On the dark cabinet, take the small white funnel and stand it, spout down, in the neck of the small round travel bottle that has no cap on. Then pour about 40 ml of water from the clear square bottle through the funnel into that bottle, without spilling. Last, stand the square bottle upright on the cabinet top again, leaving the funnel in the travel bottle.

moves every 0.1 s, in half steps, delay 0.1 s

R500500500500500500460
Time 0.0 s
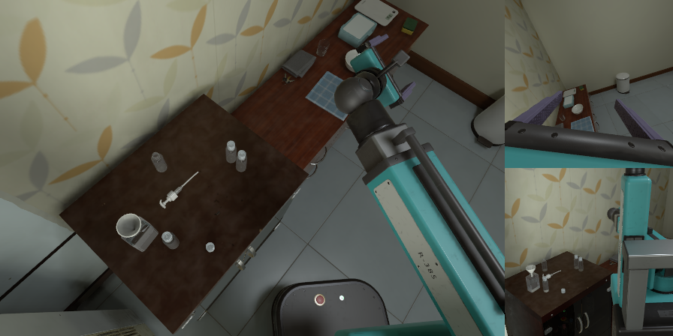C566 R603644391564535569557539427128e567621320

R489502497501494499460
R471502492504484496460
R450506500505476491500
R431510517504470490460
R420514532505466489500
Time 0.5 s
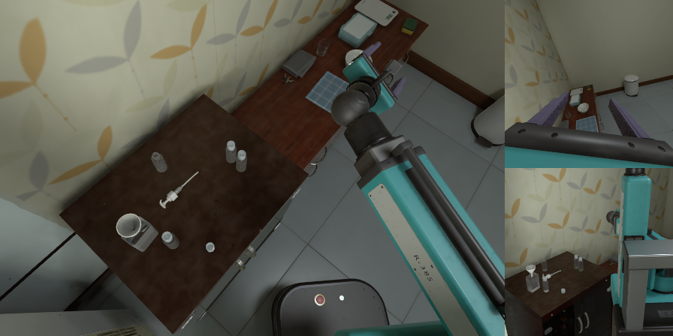C566 R593645392554529579569538438081e565625314

R413516533505464489500
R412514529505464489500
R409516524504464490500
R407516520504462490500
R404518514504462490500
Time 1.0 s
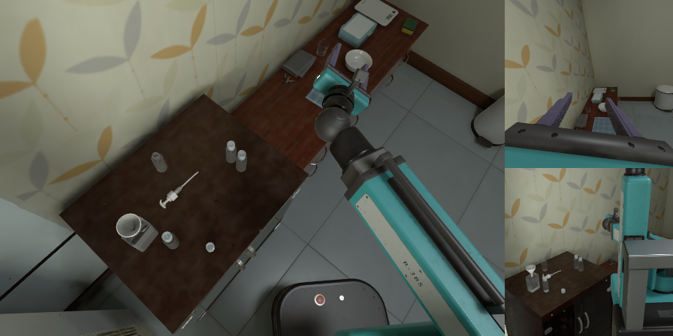C566 R570650399529521593588532466081e561633312

R404516508504464490500
R402518501503464491500
R402518496503462491500
R401518491503462491500
R401518486501462490500
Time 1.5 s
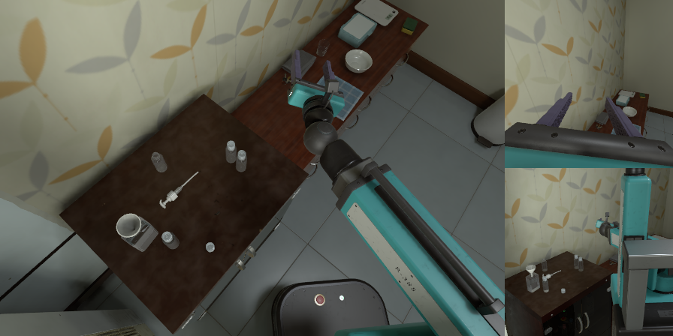C566 R544654399499517599597524497081e557639309

R400518480501464490500
R403518474503464491500
R404520470503462491500
R404520464500462492500
R407520459500462492500
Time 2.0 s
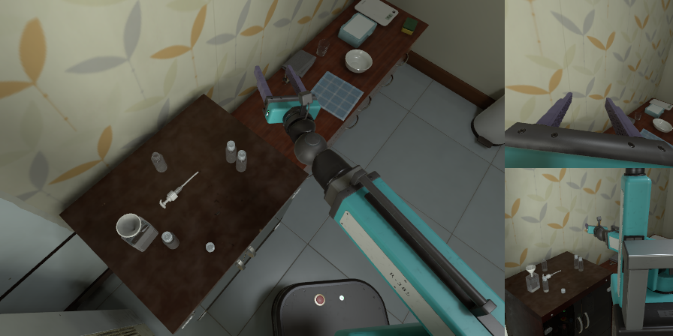C566 R518659392468517593594516529081e554643306

R410518453500462492500
R411520449500462492500
R412518444500464492500
R416520440501464490500
R422520434500462492500
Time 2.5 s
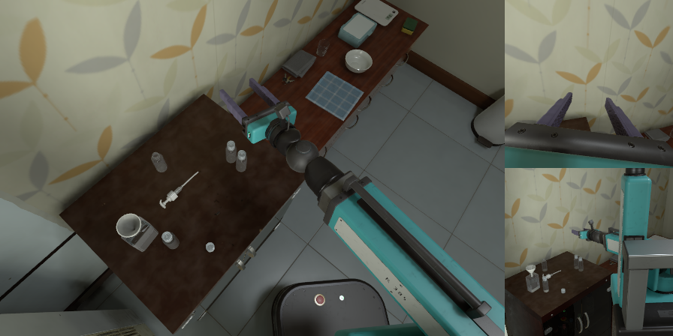C566 R495664378441520578581508559081e550645303

R426520430498462490500
R429518427498462490500
R431516424500462492500
R438516422500464492500
R444514419498464490500
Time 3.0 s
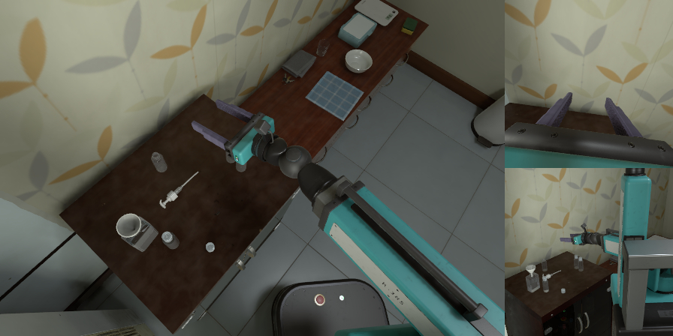C566 R477669359421526555557502582081e547646301

R448514415498462490500
R452514414500462489500
R458512413500464489500
R464510410500464489500
R468510409498462490500
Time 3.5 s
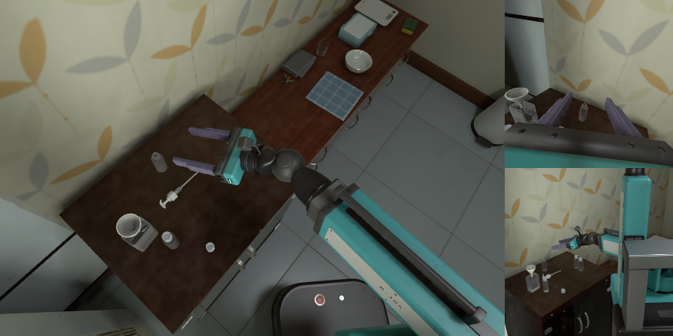C566 R465672336410535527528498596081e543643298

R473510409498462490500
R481508410500464489500
R485506408501464487500
R489506410500464486500
R489508415498464487500
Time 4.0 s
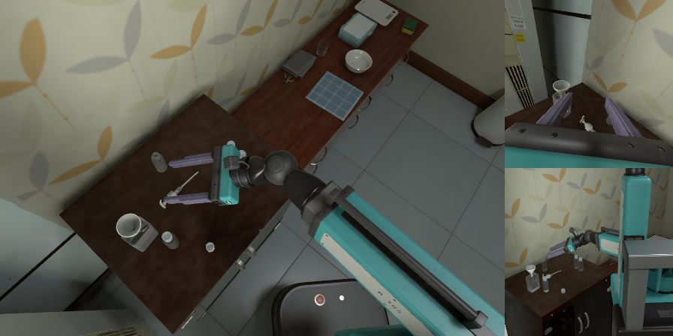C566 R460674312411545497495497600081e539640295

R483508431498466487500
R472512451498470490500
R468514467500476492500
R471512475498482493500
R481506485500488494500
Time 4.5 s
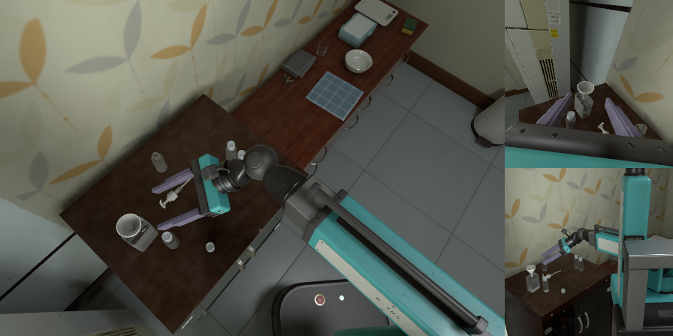C566 R453677299418552476471500596081e528638298

R491502495
R499500499500498500500
hold
hold
R484508496
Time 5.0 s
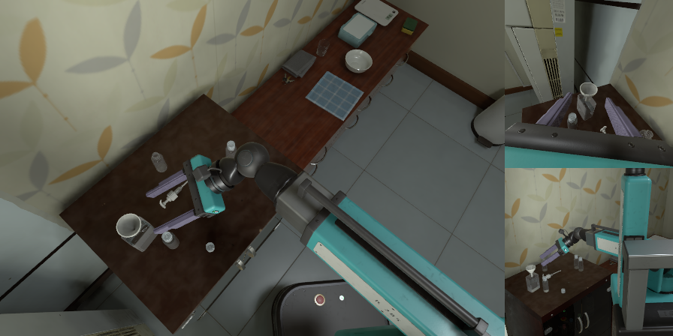C566 R452678298420553473469500595081e526638299

R469516490
R454526484
R447530480
R446530482
R449526482
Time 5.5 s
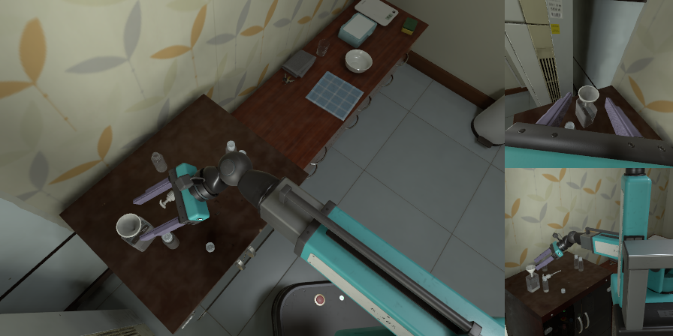C566 R441684294420553473469500595081e516643297

R459522486
R470516491
R484510493
R494502497
hold
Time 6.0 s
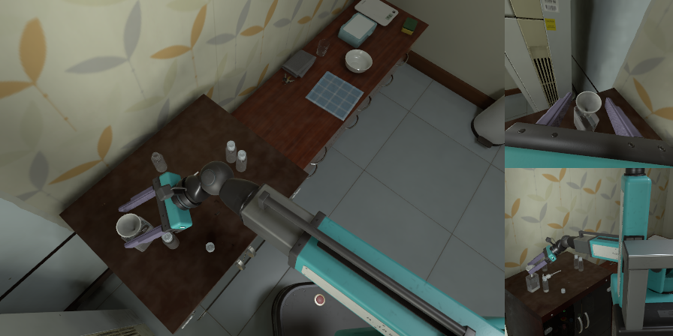C566 R434688291420553473469500595081e510646295

hold
hold
R500500500500500500470
hold
hold
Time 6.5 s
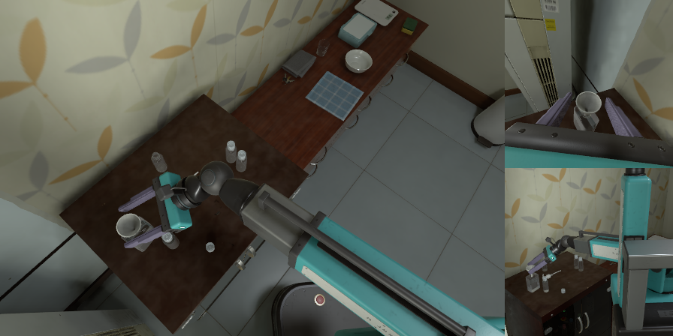C566 R434688291420553473469500595081e510646295

hold
hold
hold
hold
hold
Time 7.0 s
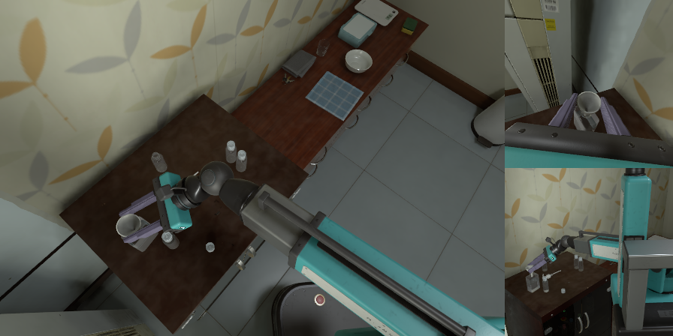C566 R434688291420553473469500595054e510646295

R501500501500500500496
hold
hold
R500500500
hold
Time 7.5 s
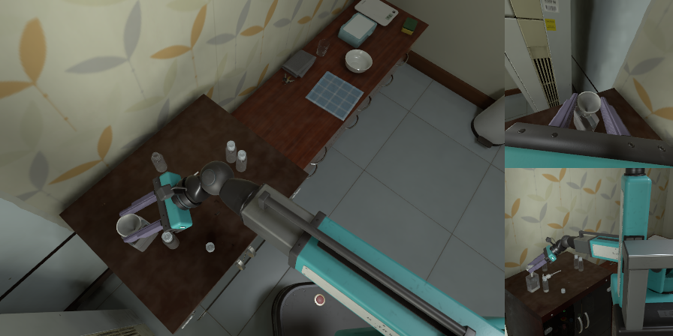C566 R434688292419553473469500595054e510646295

hold
R500478500
R500458500
R500444500
R500444506
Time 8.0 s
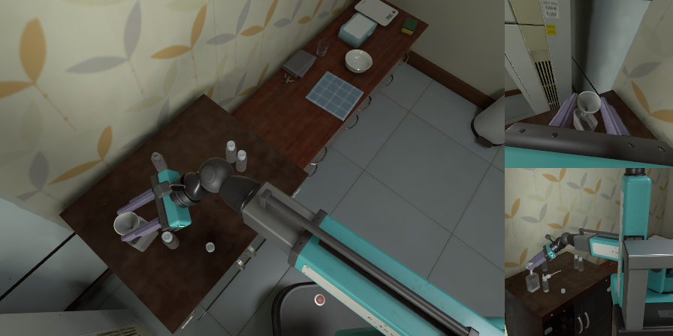C566 R434681291420553474469500595054e510640295

R502452524
R504464545
R505484571
R505498590
R506506602
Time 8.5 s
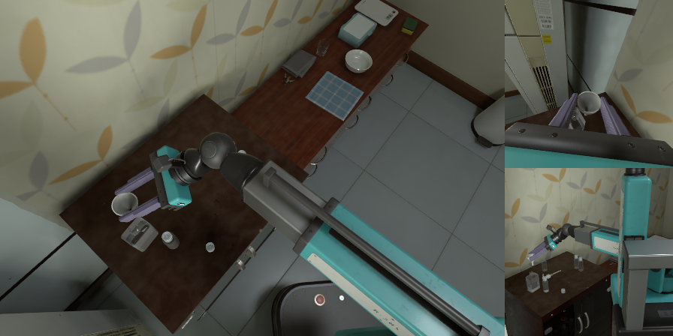C566 R435673305420553473468500595054e510634307

R507508603500502500500
R507510603
R507508603
R508508602
R507508597
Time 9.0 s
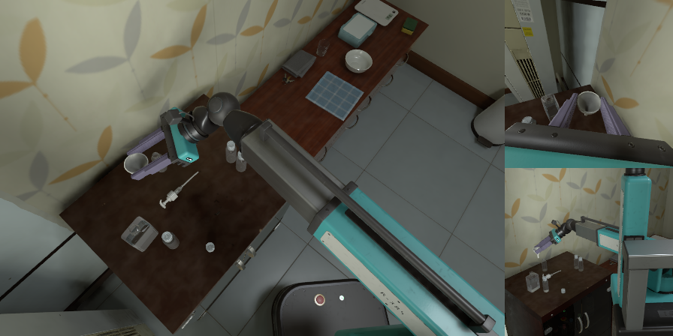C566 R437675332419553474469500595054e510636332

R505510582
R503514564
R504526540
R501534520
R502536507
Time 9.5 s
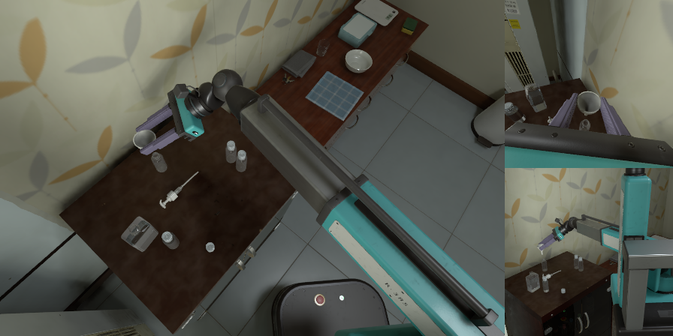C566 R438681347419553474469500595054e509641346

R501532501
R500520500
hold
hold
hold
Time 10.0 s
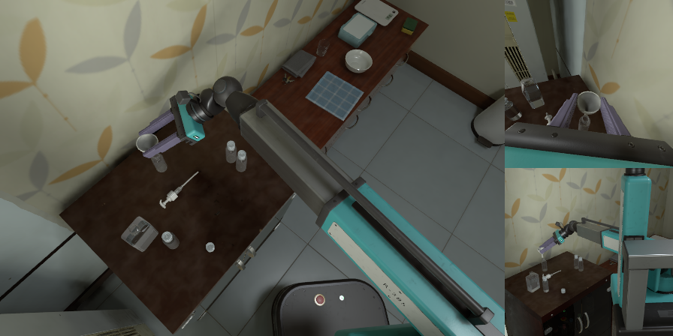C566 R438685347419553474469500595054e509645346

hold
hold
hold
R504508501
R506514503
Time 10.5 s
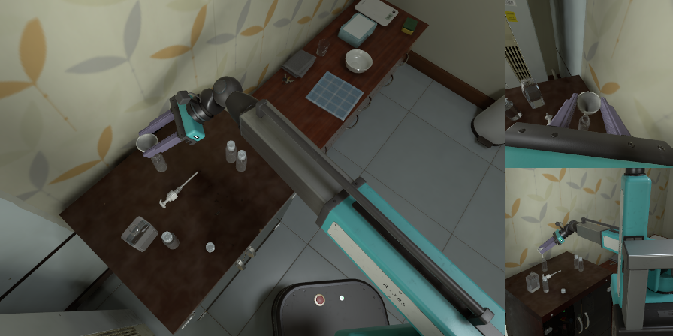C566 R438686347419553474469500595054e510645346

R506514503501500501500
R504512501
R501510501
R500508500
hold
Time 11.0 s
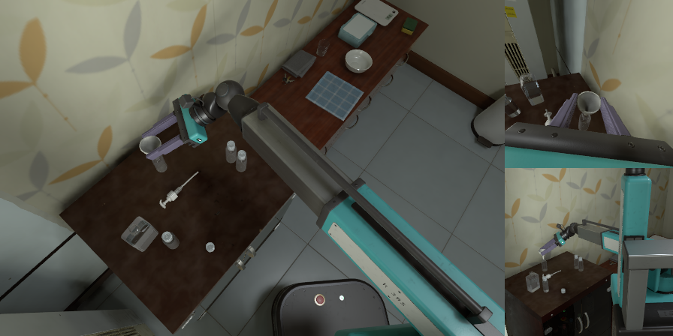C566 R439689348419553474469499595054e511648346

hold
hold
R499510501
R500522500
R500526500
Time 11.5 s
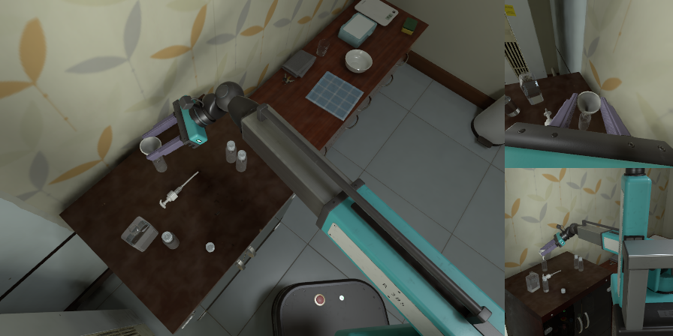C566 R439691347419553474469499595054e510650346

R500522500
R500514500
hold
hold
hold
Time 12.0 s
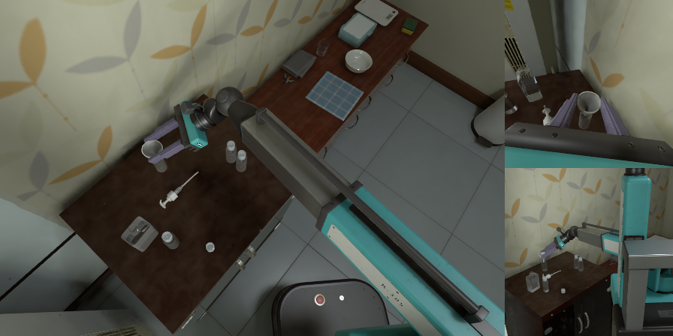C566 R439695347419553474469499595054e510653346

R500498500500500500516
hold
hold
hold
hold
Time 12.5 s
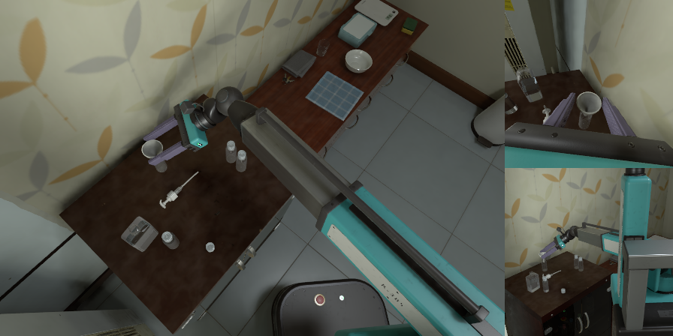C566 R439694347419553474469499595070e510653346

hold
hold
hold
R517484505
R534468510
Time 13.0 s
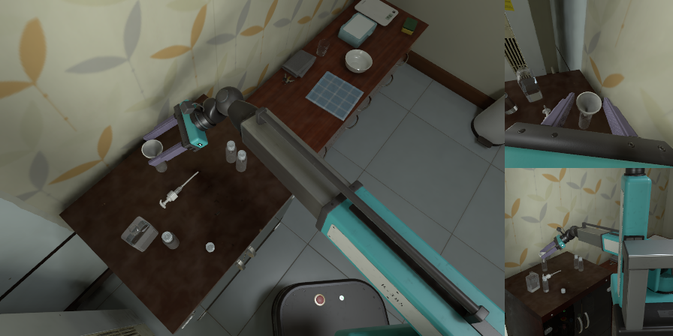C566 R440693348419553474469499595070e511652346

R547456514
R547456509500498500500
R535464486501488496500
R520478458504478493500
R503494436505470491500
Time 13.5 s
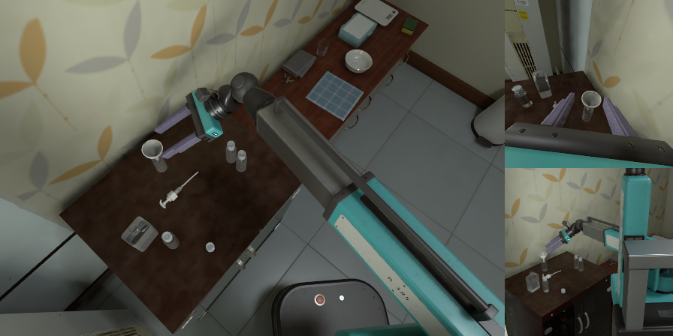C566 R450684346423555469462499593070e518642347

R494504422505464491500
R488508417507462490500
R489508418507464490500
R489508418507464490500
R489508418507464490500
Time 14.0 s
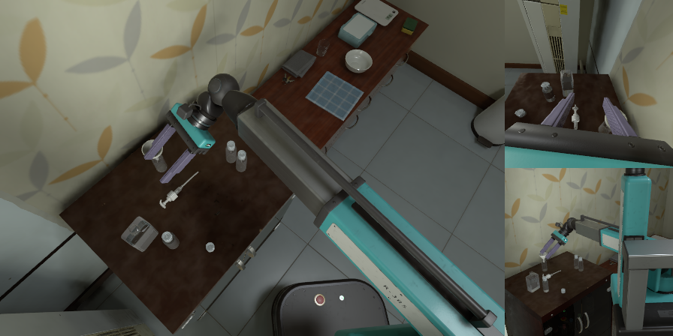C566 R447686325441564451435498576070e505639340

R489508421507464490500
R491510422505464491500
R490524430504470493500
R487540441503478494500
R488548461503488497500
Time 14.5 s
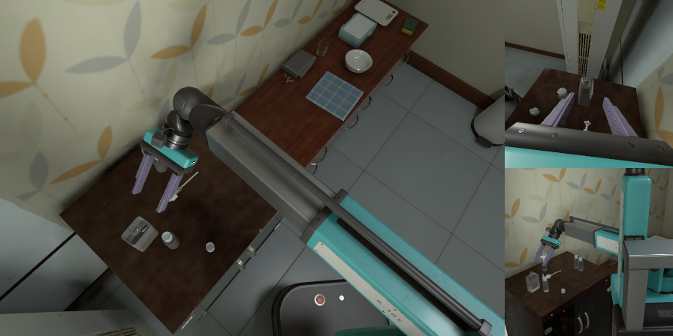C566 R444691306461570440416500554070e490640331

R491544478
R497528492
hold
hold
hold
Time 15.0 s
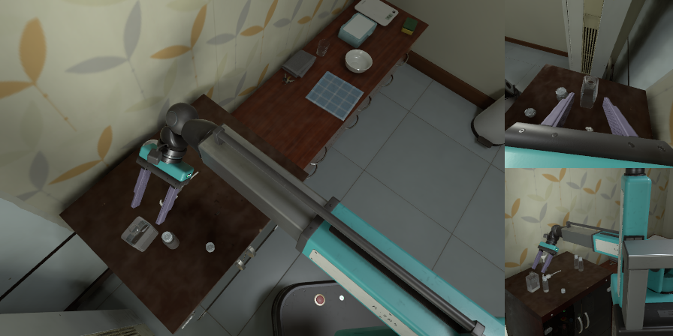C566 R443697303463571440415500553070e488645328

R493518490500500500488
R485540481500502500500
R479556469500504500500
R478558465500504500500
R476556464
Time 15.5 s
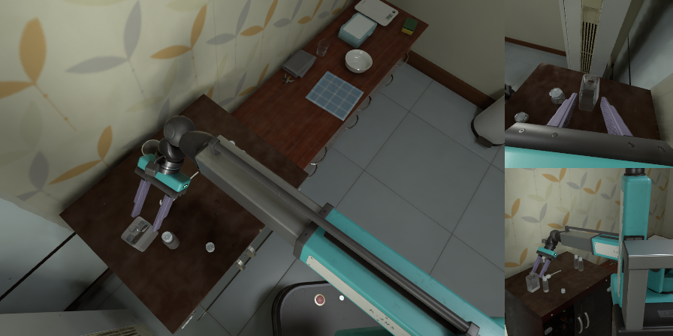C566 R439707297461571441416500554058e485654323

R475548465500502500500
R479538469
R485528475
R490516485
hold
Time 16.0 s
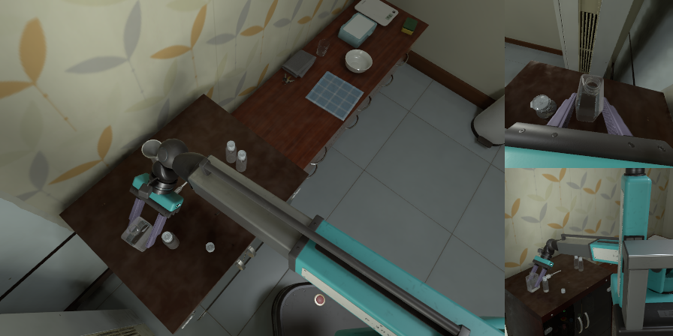C566 R435717290461571441417500555058e481662316

hold
R501500501
hold
hold
R500500500500500500483
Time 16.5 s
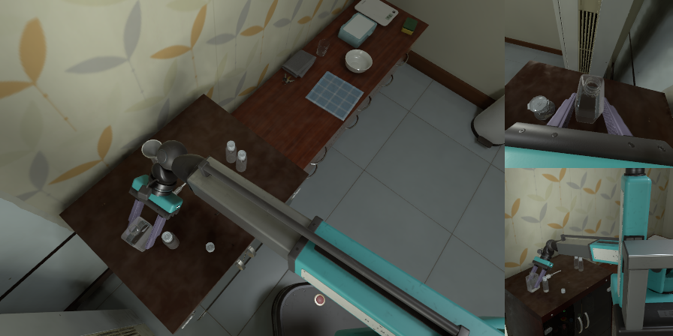C566 R435717290461571441417500555058e481662316

hold
hold
hold
hold
hold
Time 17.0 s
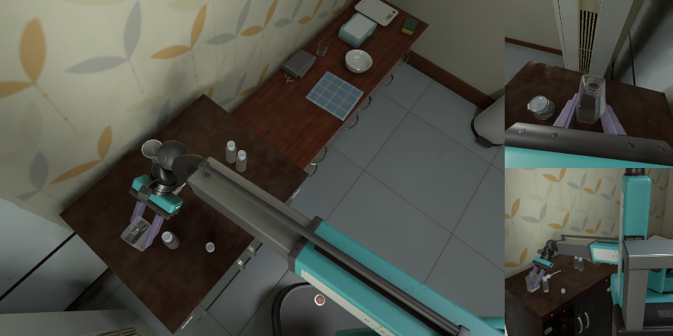C566 R435717290461571441417500555046e481662316

hold
R500500500500500500495
hold
hold
R500478500
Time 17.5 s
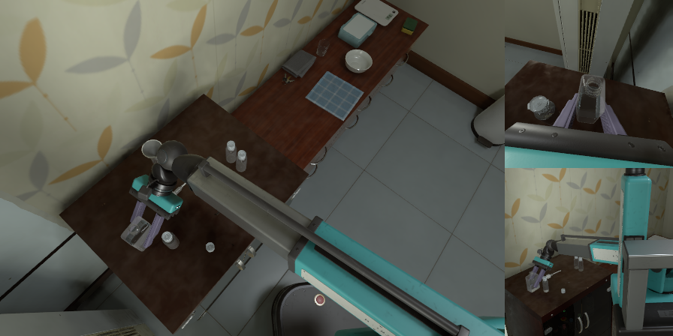C566 R435717290461571441417500555046e481662316

R501454501
R499438504499504499500
R497438509497510497500
R493458516496520496500
R491478524493530496500
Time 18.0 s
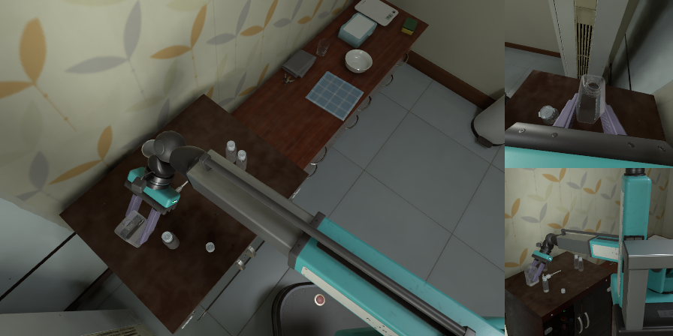C566 R434704292458571443421503561046e483651316

R489492529491534495500
R491494530493536493500
R489494529493536493500
R489494529491536495500
R489496529489534495500
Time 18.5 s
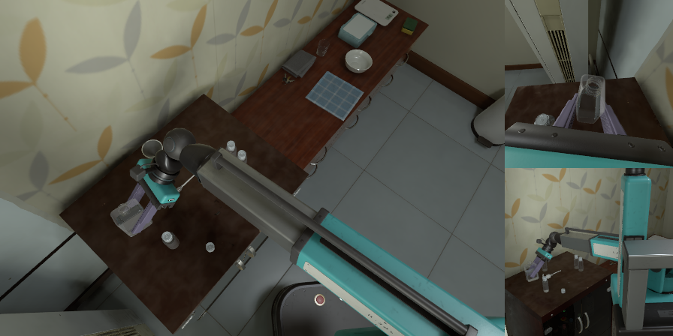C566 R431703299445570453445512582046e488650316

R491494527486534492500
R491494527484534493500
R492494529484534493500
R492494529483532495500
R492492526483532495500
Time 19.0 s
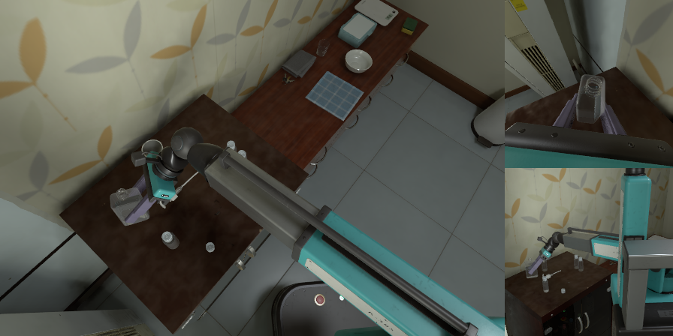C566 R429702306437567462473527592046e492650317

R491494524483532498500
R491494524482532499500
R492494526480532501500
R492492526479530499500
R492492526480530501500
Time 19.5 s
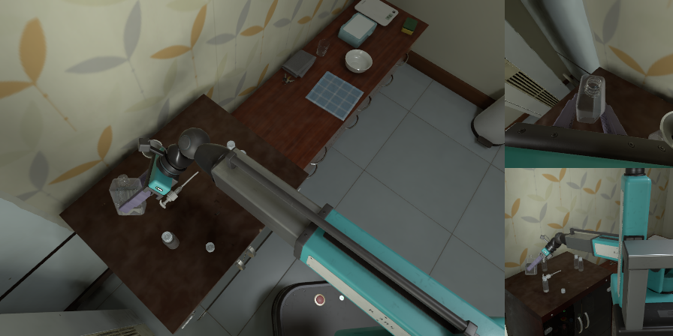C566 R426700313428562470500544590046e495652318

R492492526479530502500
R492492526479532502500
R492494526479530502500
R492494526479530505500
R492492526478530509500
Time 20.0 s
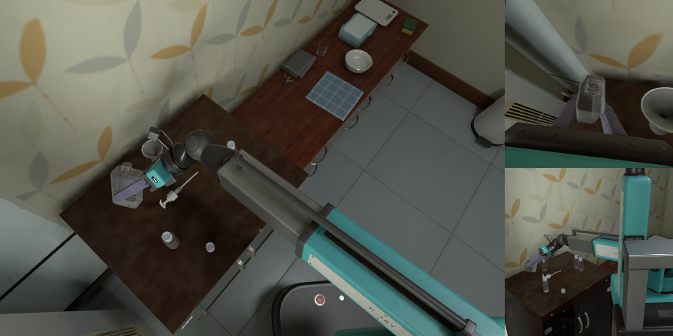C566 R424699320420556480522560576046e499655318

R492490526479530510500
R492490526481528512500
R494492524481528512500
R494492524479528510500
R494490524478526512500
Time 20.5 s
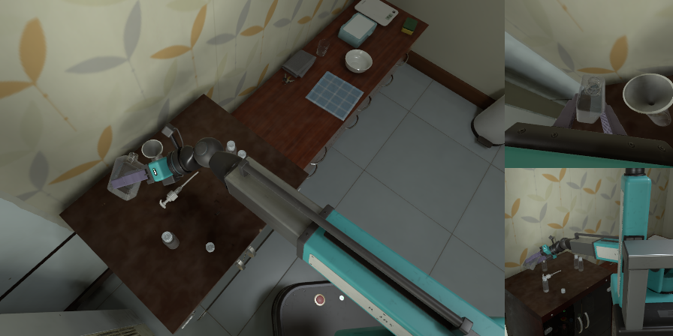C566 R422697326411545492533576556046e502660315

R494486521476524513500
R499482516472516518500
R503476508472506521500
R504474507475500520500
R504476507478500518500
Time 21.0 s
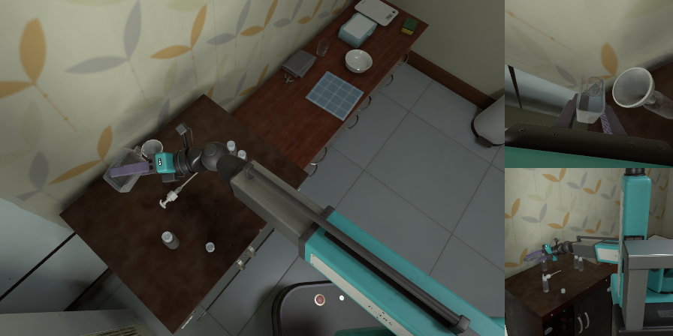C566 R422692330404529494526591532046e506665318

R503480506483500515500
R504486504488500510500
R503492503493500507500
R501496501497500503500
R500498500
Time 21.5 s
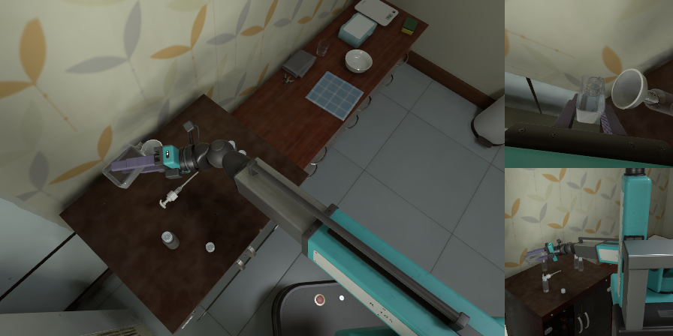C566 R422689331402520492518596523046e508668320

hold
hold
hold
hold
hold
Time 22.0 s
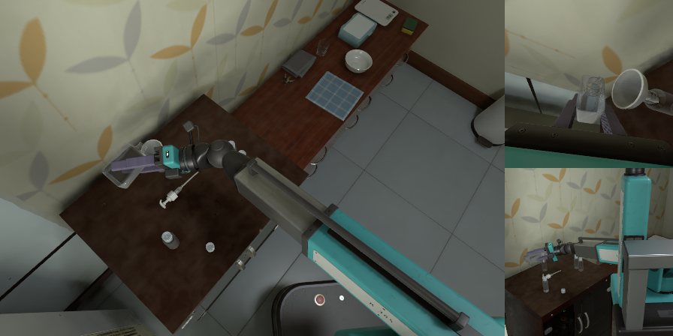C566 R422689331402520492518596523046e507668320

hold
hold
R504498498497500503500
R506496497494500503500
R506494500493500504500
